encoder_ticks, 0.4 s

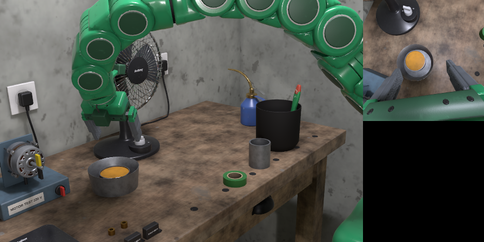R joints -48 14 1 14 -30 30 -71, 620 380 164, 25 -44 -86, -87 -50 1, 94. Camera -173 984 523, 65 -68 -32, -73 -68 -4
1497,2213,2061,2206,1704,2392,1242,94

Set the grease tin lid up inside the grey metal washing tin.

done
